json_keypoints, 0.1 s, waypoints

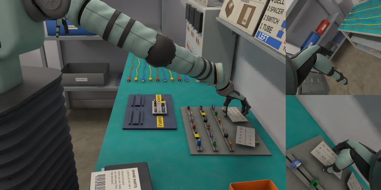R 293 -768 23, 1 -3 -100, 32 -95 3, 57, tips 13 5 105, 18 74 106, 3 74 105. L 554 82 255, 0 0 -100, -100 0 0, 81, tips 13 10 103, 18 -89 104, 3 -89 105. Base. Camera -636 -629 511, 88 22 -42, 23 -97 -2
{"right": {"points": [292.0, -764.2, 142.5, 281.1, -731.9, 21.3, 305.7, -804.4, 23.9], "thumb": [13.0, 4.7, 104.7], "index": [17.7, 74.2, 105.7], "middle": [3.5, 73.6, 105.3]}, "left": {"points": [554.5, 81.9, 375.5, 503.9, 82.1, 255.6, 604.5, 82.2, 255.3], "thumb": [12.7, 10.3, 103.3], "index": [17.8, -89.0, 104.3], "middle": [3.4, -89.5, 105.3]}, "base": [0.0, 0.0, 0.000]}

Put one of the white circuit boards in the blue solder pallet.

{"right": {"points": [292.3, -763.9, 142.4, 284.0, -739.3, 21.4, 303.4, -796.3, 23.5], "thumb": [13.0, 9.0, 104.8], "index": [17.7, 72.5, 105.8], "middle": [3.5, 72.5, 105.3]}, "left": {"points": [554.5, 81.8, 375.4, 504.0, 81.9, 255.5, 604.6, 82.0, 255.3]}, "base": [0.0, -0.2, 0.001]}
